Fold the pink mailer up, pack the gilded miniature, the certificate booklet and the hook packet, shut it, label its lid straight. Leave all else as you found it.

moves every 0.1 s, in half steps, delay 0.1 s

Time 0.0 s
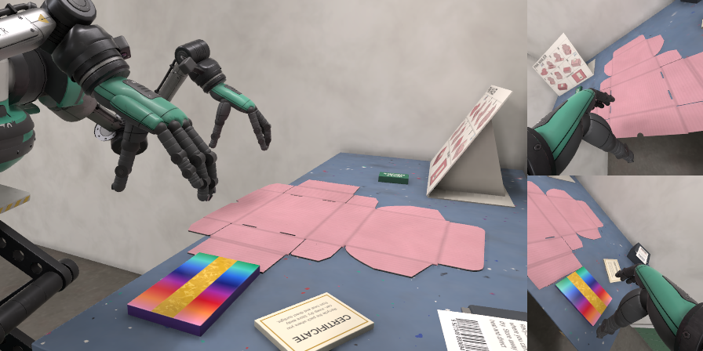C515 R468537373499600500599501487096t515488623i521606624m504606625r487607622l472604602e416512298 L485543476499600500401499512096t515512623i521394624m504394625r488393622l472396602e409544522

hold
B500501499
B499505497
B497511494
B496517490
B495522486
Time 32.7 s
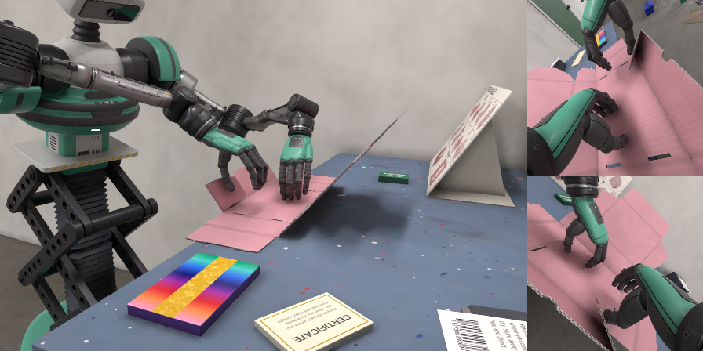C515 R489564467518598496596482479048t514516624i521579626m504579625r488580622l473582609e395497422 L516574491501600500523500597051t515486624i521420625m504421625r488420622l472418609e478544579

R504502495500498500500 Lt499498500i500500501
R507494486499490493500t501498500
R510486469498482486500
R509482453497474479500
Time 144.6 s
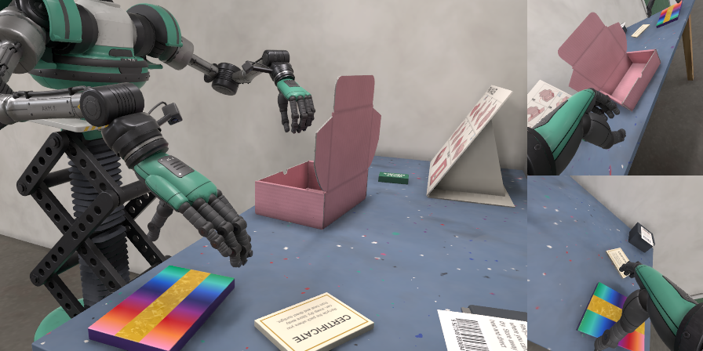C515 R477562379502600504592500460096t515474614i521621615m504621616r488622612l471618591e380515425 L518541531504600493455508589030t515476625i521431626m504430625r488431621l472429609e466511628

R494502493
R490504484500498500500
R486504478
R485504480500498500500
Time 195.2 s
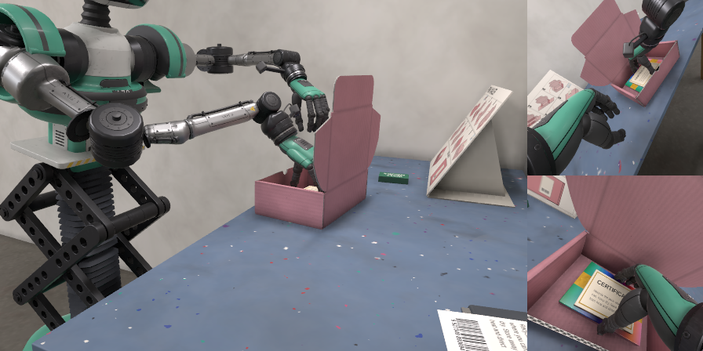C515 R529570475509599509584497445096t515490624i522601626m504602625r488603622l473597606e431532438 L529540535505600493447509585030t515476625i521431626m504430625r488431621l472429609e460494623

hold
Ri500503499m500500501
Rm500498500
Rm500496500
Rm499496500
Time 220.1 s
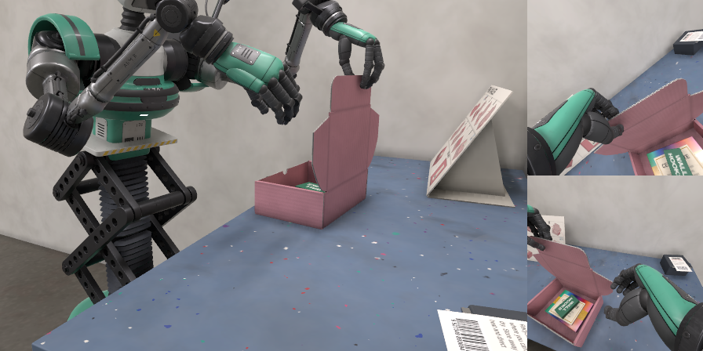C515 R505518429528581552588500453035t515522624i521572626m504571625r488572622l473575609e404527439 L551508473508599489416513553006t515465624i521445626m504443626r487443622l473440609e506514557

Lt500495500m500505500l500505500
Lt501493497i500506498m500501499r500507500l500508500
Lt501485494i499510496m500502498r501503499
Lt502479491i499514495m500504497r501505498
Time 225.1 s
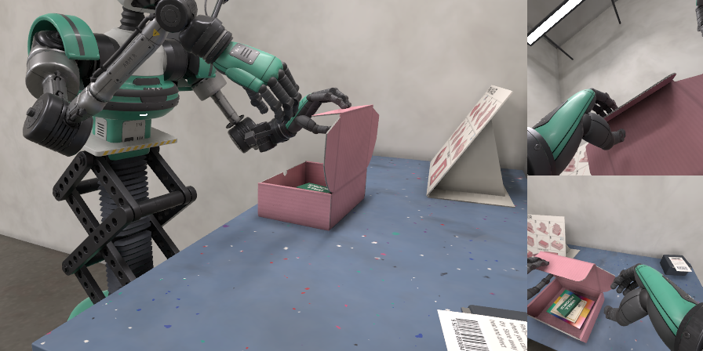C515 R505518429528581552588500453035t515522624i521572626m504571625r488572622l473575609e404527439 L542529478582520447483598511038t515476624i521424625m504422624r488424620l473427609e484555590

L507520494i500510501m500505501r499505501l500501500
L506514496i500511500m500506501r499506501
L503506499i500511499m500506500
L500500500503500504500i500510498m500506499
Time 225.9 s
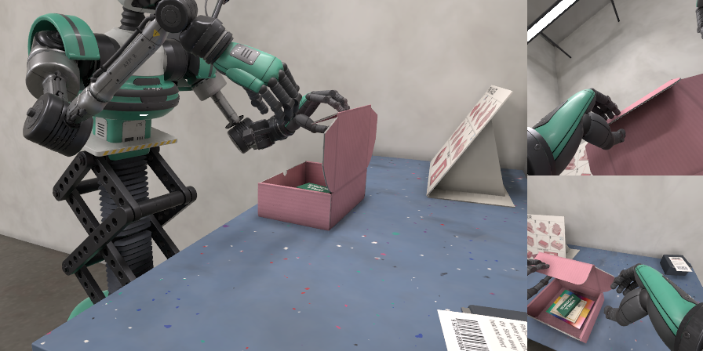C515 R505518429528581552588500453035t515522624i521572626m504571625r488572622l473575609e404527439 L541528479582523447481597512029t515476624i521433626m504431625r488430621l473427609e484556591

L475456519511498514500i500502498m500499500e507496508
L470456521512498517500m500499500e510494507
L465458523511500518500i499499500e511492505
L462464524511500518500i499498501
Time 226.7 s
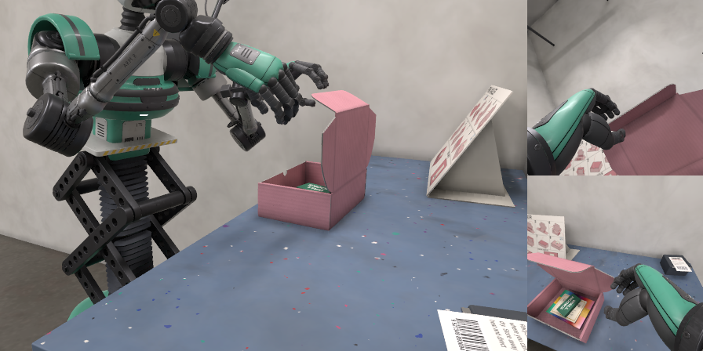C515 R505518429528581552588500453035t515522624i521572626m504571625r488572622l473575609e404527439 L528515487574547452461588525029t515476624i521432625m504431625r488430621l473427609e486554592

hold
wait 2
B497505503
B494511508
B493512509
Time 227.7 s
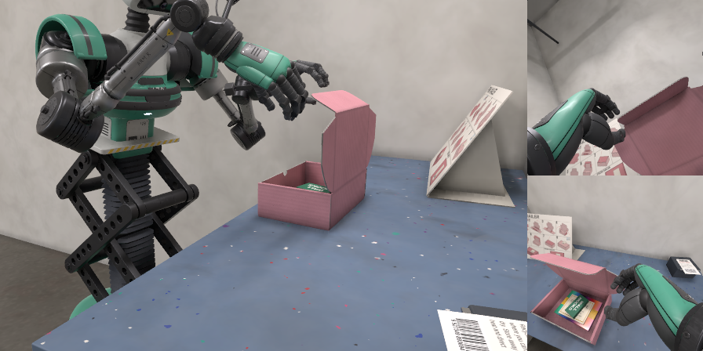C515 R508518437527581552589499455035t515522624i521572626m504571625r488572622l473575609e407527443 L530515495575547453460588524030t515476624i521431625m504431625r488430621l473427609e486554599

L501498503
hold
hold
hold
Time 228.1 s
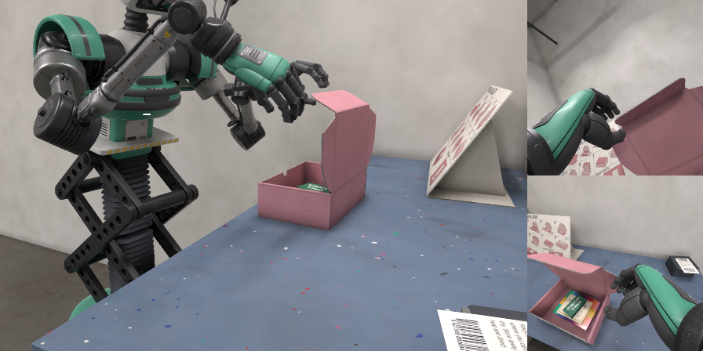C515 R508518435527581552589500455035t515522624i521572626m504571625r488572622l473575609e407528443 L530515494575547453460588524030t515476624i521431625m504431625r488430621l473427609e486554598

hold
hold
L501500503t500501500i500499500m500499500r500499500l500499500
R500498500 L506500511501502507500t500503500i500497500m500497500r500498500l500498500
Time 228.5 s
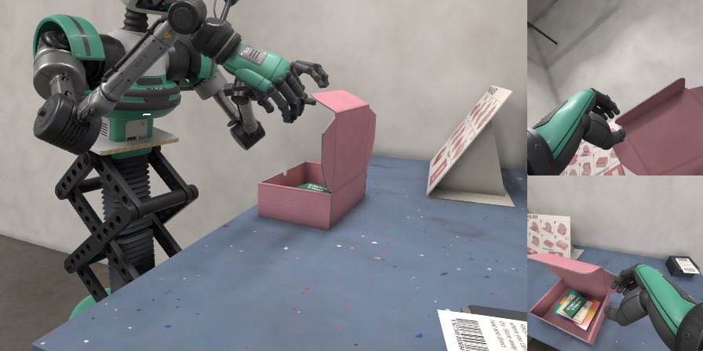C515 R508518435527581552589500455035t515522624i521572626m504571625r488572622l473575609e407528443 L530515494575547454460588525030t515476624i521431625m504431625r488430621l473427609e486554598

R500500496 L509498524501504516500
R501500494500498500500 L518498542502508525500
R500498491 L527500557503512537500
R501498489500498500500 L533500562504514544500
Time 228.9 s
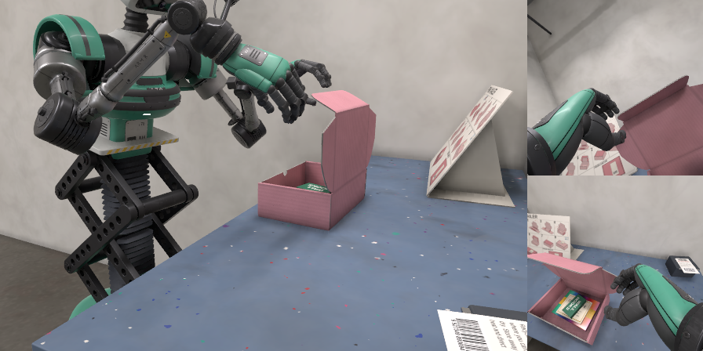C515 R508519434526581552589500455035t515522624i521572626m504571625r488572622l473575609e407527443 L532515499568555452452583527035t515478624i521428625m504428625r488428621l473426609e487553603

R501498487500498500500 L535500556503514546500e529456556
R501500487500498500500 L541500539503516546500
R501500487500498500500 L545500526505516546500
R502500486500498500500 L547502518504516548500
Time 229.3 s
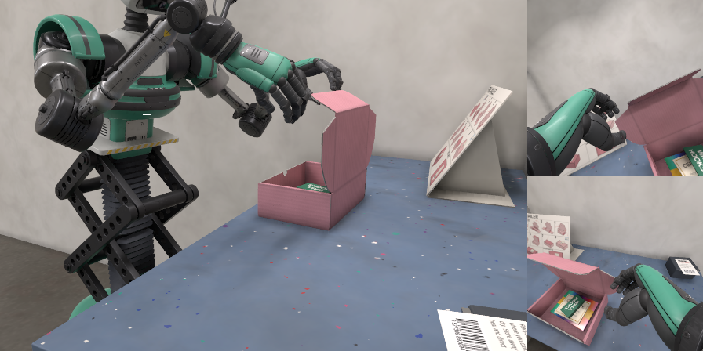C515 R508518432526581553590500457035t515522624i521572626m504571625r488572622l473575609e408526443 L539516510542574447431564535036t515479624i521428625m504428625r488428621l473426609e493544614

R502498486500498500500 L548502511504514548500
R501498487500498500500 L549504509504514548500
R501500487500498500500 L550502510502516547500
R501500487500498500500 L550504510502516547500
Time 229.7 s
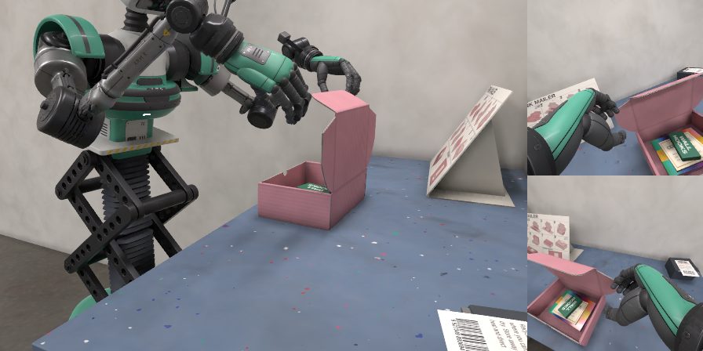C515 R509518429525581553591500458035t515522624i521572626m504571625r488572622l473575609e409524442 L547517512512584447419539543036t515479624i521428625m504428625r488428621l473426609e499537612

R504500486503498499500 L551506508503514546500
R516502481505498498500 L555508501498512541500
R530508474511498496500 L559510492492510536500
R545512470518500495500 L560516480487506527500
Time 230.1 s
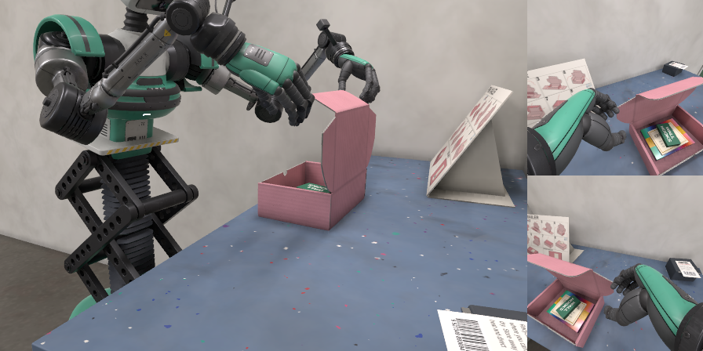C515 R510519426524580555591500460035t515522624i521572626m504571625r488572622l473575609e411522442 L558518514474582449416507554036t515479624i521428625m504428625r488428621l473426609e505531604

R553518472520500494500 L556522469486502520500
R549522490516500494500 L537524464487498514500
R539524512511502496500 L515524463492498507500
R531524528 L496526461496498503500
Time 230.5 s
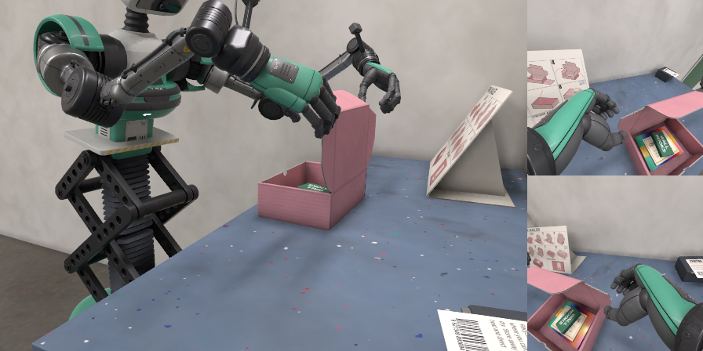C515 R520522421526571565592502461035t515522624i521572626m504571625r488572622l473575609e420514446 L568522508459571443418498556036t515479624i521428625m504428625r488428621l473426609e508528594

R525524536 L484526459
R522524539 L478524461
R519522535 L479522464
R514516526 L486516474
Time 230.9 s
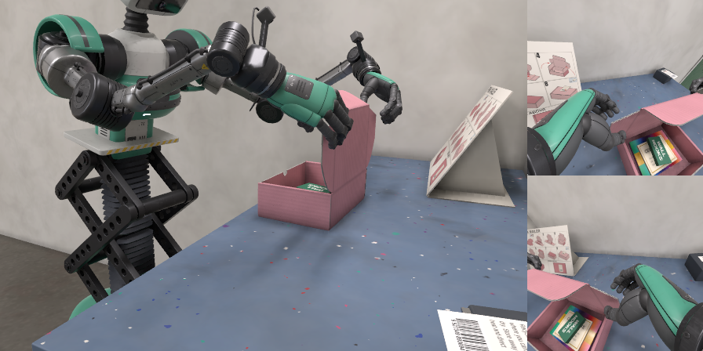C515 R526527428528569567591502460035t515522624i521572626m504571625r488572622l473575609e423518449 L566527500458569441417497556036t515479624i521428625m504428625r488428621l473426609e506530589

R509510518 L488510483
R505504509 L494504493
hold
L500500500
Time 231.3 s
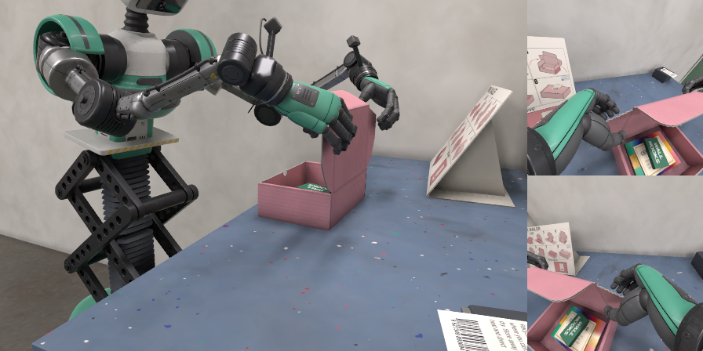C515 R529530432528569567591502460035t515522624i521572626m504571625r488572622l473575609e423521450 L564530496458569441417497556036t515479624i521428625m504428625r488428621l473426609e505532588

hold
Rt500502500i500497500m500497500r500497500l500497500 Lt500497500i500503500m500502500r500502500l499503500
Rt500504500i500494500m500495500r500495500l500495500 Lt500495500i500505500m500504500r500504500l499505500
Rt500504500r500495500 Lm500504500l500505500
Rt500504500i500494500m500495500r500495500l500495500 Lt500496500i500505500m500504500r500504500l500505500
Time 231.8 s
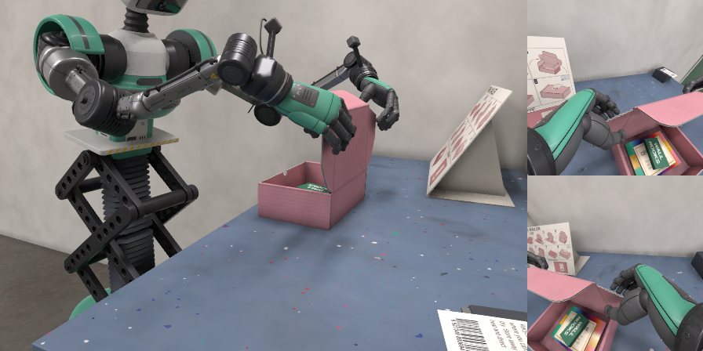C515 R529530432528569567591502460029t515524624i521568626m504568625r488569622l473571609e423521450 L564530495458569441417497556030t515475624i521431625m504430625r488430621l472429609e505532588

Rt500504500i500494500m500495500r500495500l500495500 Lt500497500i500505500m500504500r500504500l500505500
Rt500504500i500494500m500495500r500495500 Lt500497500i500505500m500504500r500504500l500505500
Rt500504500i500494500m500495500r500495500l500495500 Lt500497500i500505500m500504500r500504500l500505500
Rt499504500i500494500m500495500r500495500l500495500 Lt500496500i500505500m500504500r500504500l500505500
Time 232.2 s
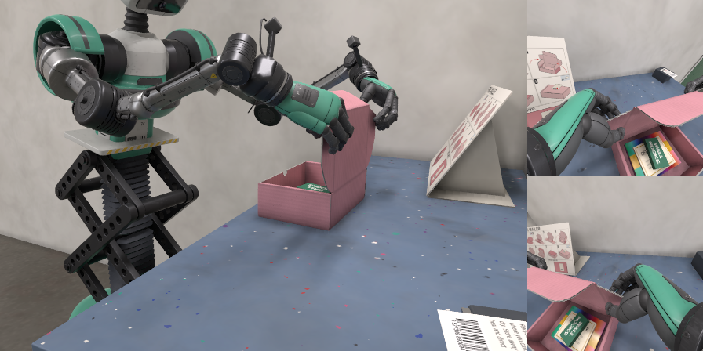C515 R529530432528569567591502460018t516529624i521561626m504562625r488563622l473566609e423521450 L564530495458569441417497556021t515472624i521437625m504435625r488435621l472435609e505532588

Rt499504500i500494500m500495500r500495500 Li500505500m500504500r500504500l500504500
Rt500504500i500494500m500495500r500495500l500495500 Lt500496500i500505500m500504500r500504500l500505500
Rt500504500i500498499m500495500r500494500l499495500 Lt500496500i500505500m500504500r500504500l500505500
Rt500505500m500495500r500494500 Lt500496500i500505500m500504500r500504500l500505500
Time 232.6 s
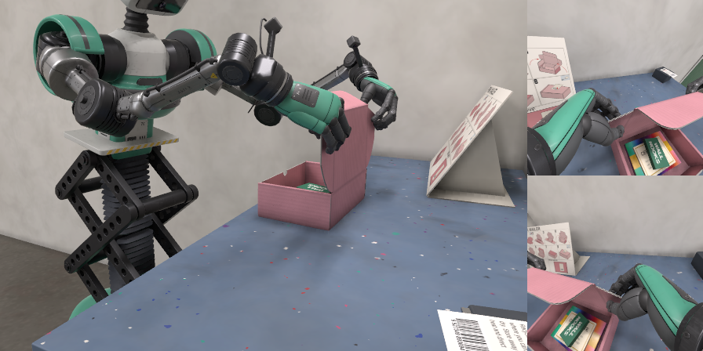C515 R529530432528569567591502460007t515533624i521555626m504556625r488557622l473560609e423521450 L564530495458569441417497556011t516468624i521443626m504440625r488440621l472441609e505532588

Rt500505500m500495500r500495500l500495500 Lt499496500i500506500m500505500r500504500l500505500
Rt500505500l500495500 Lt499496500m500505500r500504500l500504500
Rt500502500m500499500r500498500 Lt500496500i500502499m500505500r500504500
Rt501510497i499496499m501497498r500497499l500496500 Lt500499500m500505500r500504500
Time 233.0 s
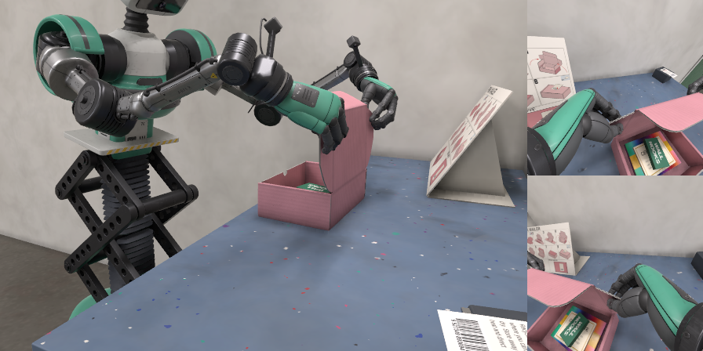C515 R529530432528569567591502460002t515537625i521555625m504552626r488552622l472554609e423521450 L564530495458569441417497556002t515464624i521447626m504446625r488445621l472446609e505532588

Rt502519492i499491497m501495497 Lt501492497i500507497m500501499r500508500l500504500
Rt503525488i499488495m501493496r501496498 Lt502483493i499513496m500502498
Rt503523489r501495498 Lt503475489i499517494m500504497
Rt502523490m500491496l500498500 Lr501504498
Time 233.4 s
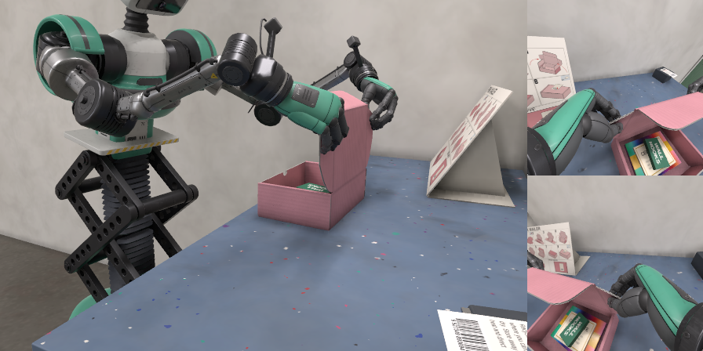C515 R529530432528569567592502460000t515540624i521553624m504552625r488551622l472551609e423521450 L564530495458569441417497556000t515462624i521448626m504448624r487450622l472450609e505532588

Ri499489496 Lt502475489i497516493m500504498r501505498l500501500
R499498502l500499500
Lm500502499
Lr501505497
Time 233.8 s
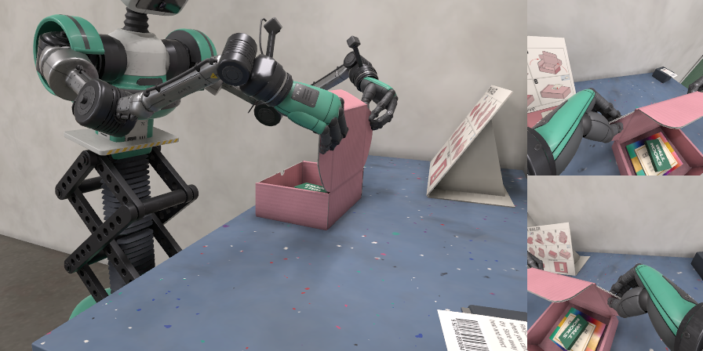C515 R529530432528569567591502460000t515539624i520552625m503551625r488550622l472549609e423521450 L564530495458569441417497556000t516462624i523449626m504449624r487451622l472451609e505532588

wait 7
L499498502500498500500
R496498503501504503500 L497498501500494500500
R494500504501514503500 L494498504502486501500
R490500507501524503500 L489498506501476503500
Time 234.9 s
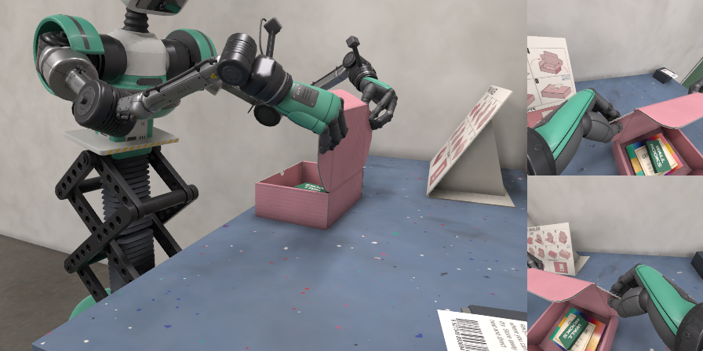C515 R528530432528569567591503459000t515539624i520552625m503551625r488550622l472550609e423521450 L564530495459569440416498554000t515462624i521449626m504449624r487451622l472451609e505532588

R487500509503534504500 L484500506500468504500
R485500513503540504500 L481500507502462505500
R484500515504542502500 L480500506502458505500
R485502517505542503500 L479500503500458504500m501502499r501507496l500501500
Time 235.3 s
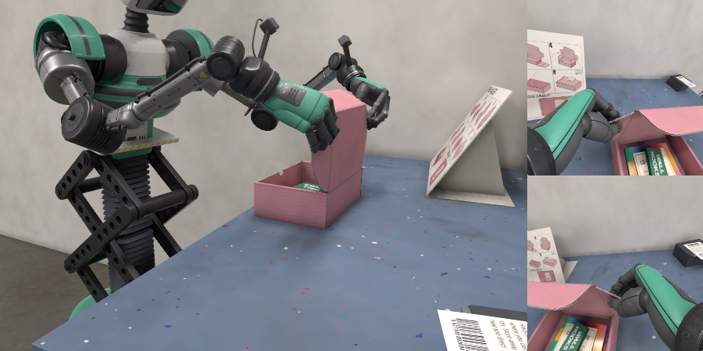C515 R527530434541569559579505439000t515539624i520552625m503551625r488551622l472550609e415530450 L562530497472569433406495534000t515462624i521450626m504449624r487450622l472451609e502537593

R487504518506542501500 L477502502498458504500
R486504520504542500500 L476504500496458505500
R488506521505542498500 L474506499494458504500
R490508522506542496500 L473506496494458504500m500501500l501501499
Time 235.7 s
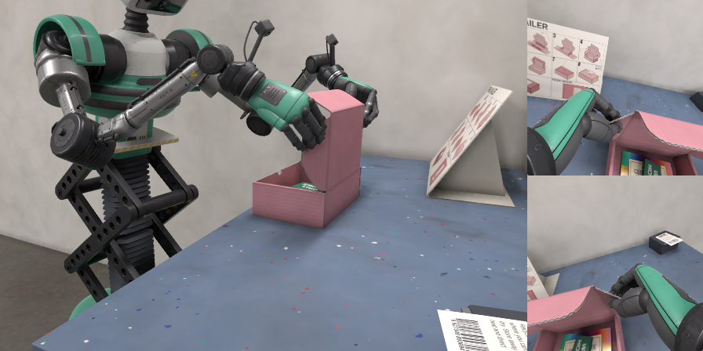C515 R524530436556568547560507420000t515539624i520551625m503551626r487551622l472550609e409538451 L559530497490568428400494508000t514462624i521450626m505448624r487450622l472451609e499542595

R489510524507542494500e492528521 L474508494492458503500
R491510524507542494500 L474508494490458502500
R492512523506540492500 L474510494491460500500
R493514523504540491500 L475512493490460498500
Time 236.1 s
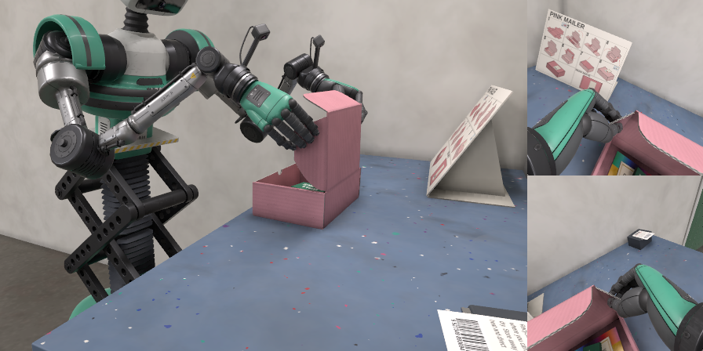C515 R521530440572564527529508405000t515539624i520552625m503551625r488550622l472550609e407544456 L554530498516563424404492473000t514462624i521449626m505448624r487450621l472452608e494547592

R494514522502540490500 L476512491490460498500e478516467
R496516522503540488500 L476514489491460496500e479514466
R496518522501538487500 L476516489489462495500e476514467
R495520524501534487500e506514525 L475518488487466494500e474518470
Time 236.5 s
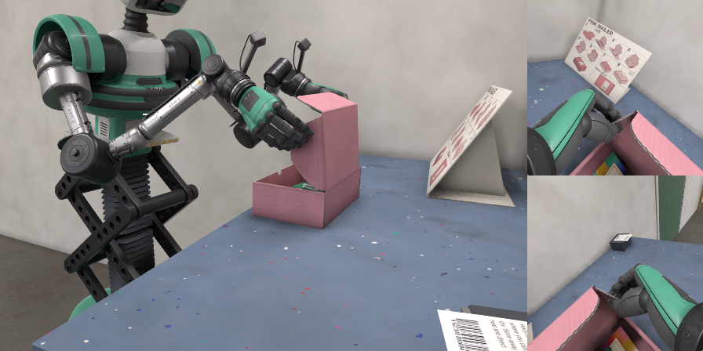C515 R519531443582556505501508400000t515538624i520551625m503551625r488550622l472550609e408550463 L550531498540557428416492447000t515462624i521449626m505448624r487450621l473452608e489551586

R495522524500530485500t501525489m501493496r500498499e498510510 L475522488486470491500
R493526523498526481500e491514514 L474524490486476487500
R492530523495518478500e480522519 L473530492485482484500t503475489i498517492l500499500
R491534520493512477500e467528522 L476534495484490482500
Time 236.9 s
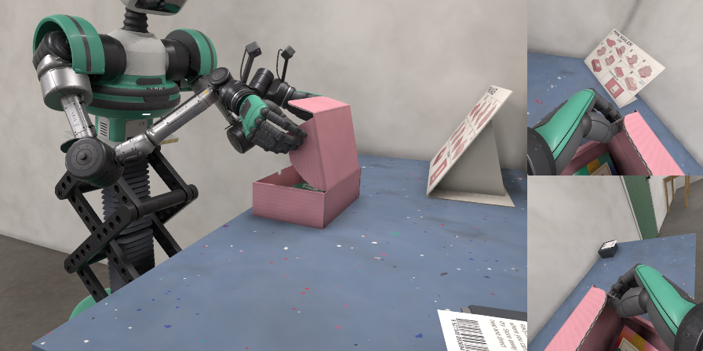C515 R517533447588545485479507403000t515539624i520552625m503551625r487550621l472550609e408552467 L545533498560545434429492430000t515462624i521448626m505448624r487451621l473452608e484554581

R487540518490506475500e455534525 L476538500486496478500
R484544515488500474500e448532522 L477542502487500476500
R485546513487498476500e446524512 L479546501487502476500
R489546510487498476500e453516507 L481544502487502476500
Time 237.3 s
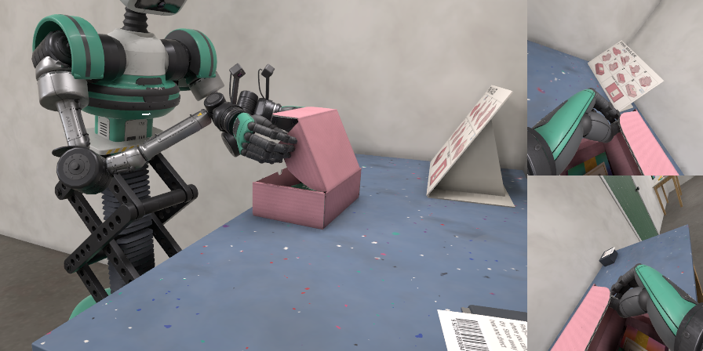C515 R512538451594526476474504404000t515539624i520553625m503552625r487550621l472550609e399559472 L540537500571526434433496426000t515461624i521448626m505448625r487451621l473452608e479559588

R489542510488498479500 L482542505488502479500
R489542508489498482500 L485542504490502480500
R493534506492498485500t501523490i500488494 L490534502493502486500
R497526505495498491500 L494526499497504492500
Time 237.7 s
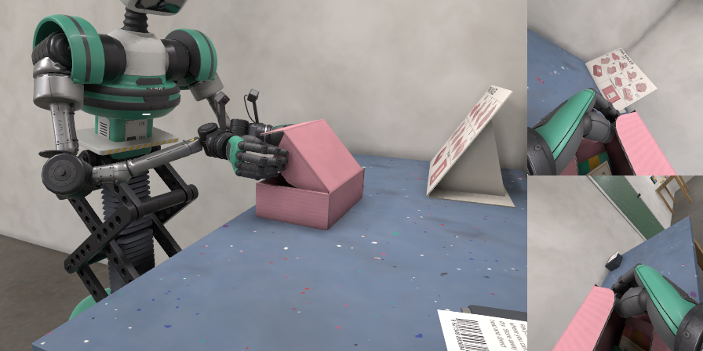C515 R509544452596507474474499403000t515539624i520553625m503552625r487550622l472550609e390562473 L536544502574506433432501426000t515461624i521448626m505447625r487450621l473452608e475561595

R503516504497498496500 L497516496499502497500
L500512496
hold
hold
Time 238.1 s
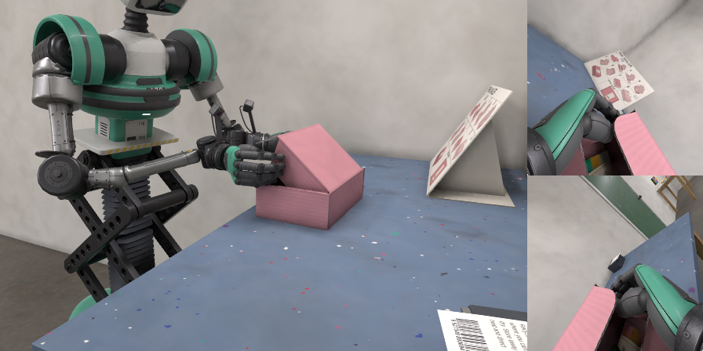C515 R508546453597501475475498403000t515539624i522553624m503552625r487550622l472550609e388562473 L535546502573501432432502427000t515461624i521448626m505447625r487450621l473452608e474561597

Lt501488496i499509497m500501500r501504498
Lt500499500i500501500m500501500r500501500
Lt500501500i500499500m500499500r500499500l500499500
Lt500501500i500497501m500498500r500498500l500498500
Lt499502499i500498499m500497499r500497500l500497500
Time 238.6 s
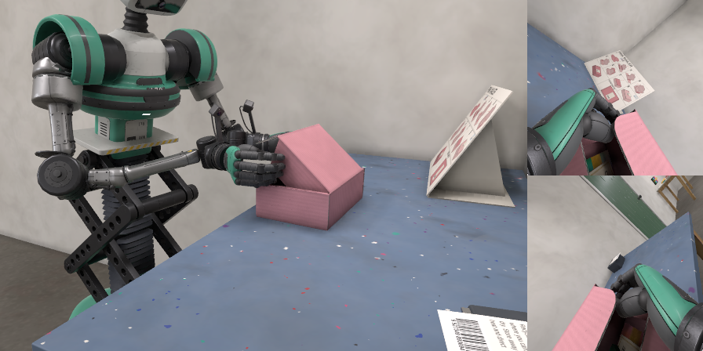C515 R508546453597501475475498403000t515539624i522553624m503552625r487550622l472550609e388562473 L535546502573501432432502427001t516463624i522447626m505447625r487450622l473451608e474561597

Lt499502500i500495501m500497500r500497500l500496500
Lt500508500i500488499m500491500r500489500l499487501
Lt500513500i500481497m500487500r501485500l499483501
Lt500510500i500480496m500488500r500487500
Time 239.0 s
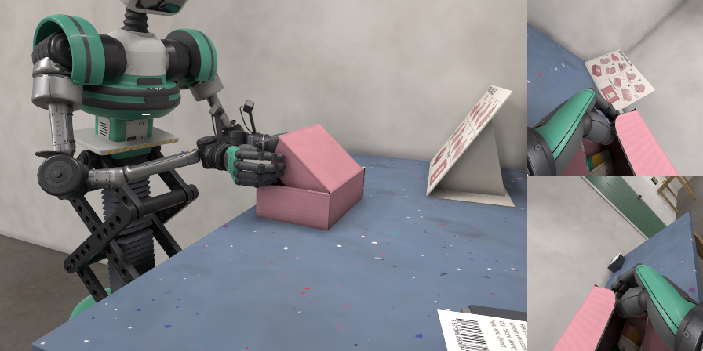C515 R508546453597501475475498403000t515539624i522552624m503552625r487550622l472550609e388562473 L535547502573502432432502427009t515466624i522442628m505442625r487445622l472446609e474561597

Li499491498r501490500l500491500
Li499500501r500496500l501494500
Li500505501
hold
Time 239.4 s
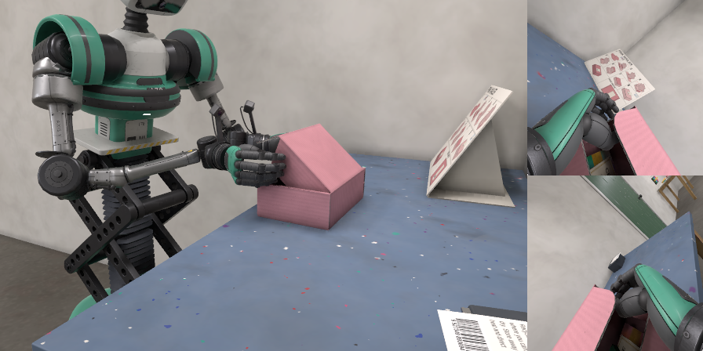C515 R508546453597501475475498403000t515539624i522552624m503552625r487551622l472550609e388562473 L535547501573502432432502427032t515476624i521427625m505431625r487430622l472430609e474561597

L499500502
L496498505
L487498509
L477498516
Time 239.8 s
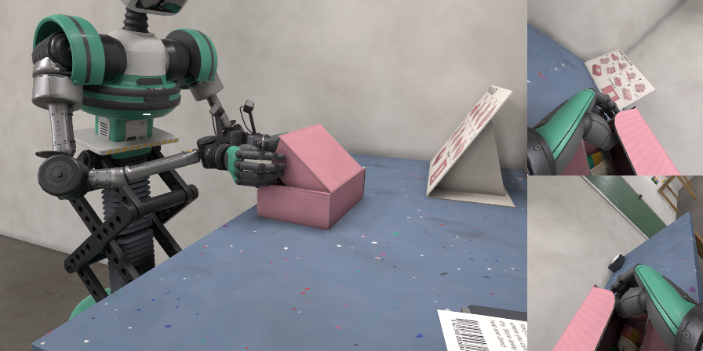C515 R508546453597501475475498403000t515539624i522552624m503552625r487551622l472550609e388562473 L535547502573502432432502427031t515476624i521430625m505431625r487430622l473428609e474561597

L471496524
L476494533e496498533
L487492542e502492543
L501494549
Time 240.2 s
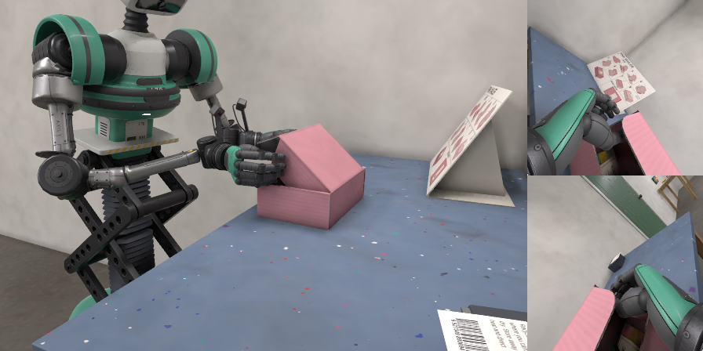C515 R508546453597501475475498403000t515539624i522552624m503552625r487551622l472550609e388562473 L530546507573503432432502427031t515476624i521430625m505431625r487430622l473428609e472562602

L516494556
L521492550
L516494536
L509498519
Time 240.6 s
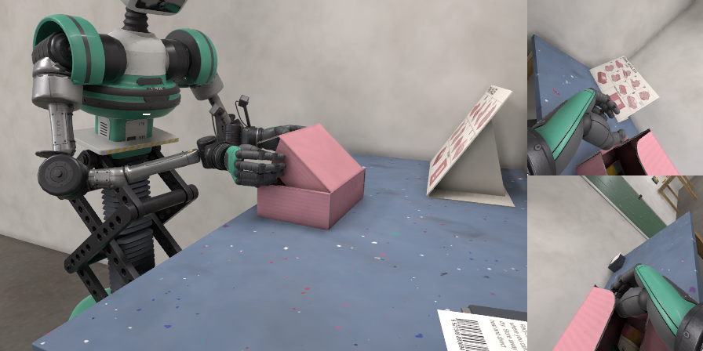C515 R508546453597501475475498403000t515539624i522552624m503552625r487551622l472550609e388562473 L531545516573503432432502427031t515476624i521430625m505431625r487430622l473428609e473559613

hold
L502498501
hold
hold
Rt500523490m501491496r501496498
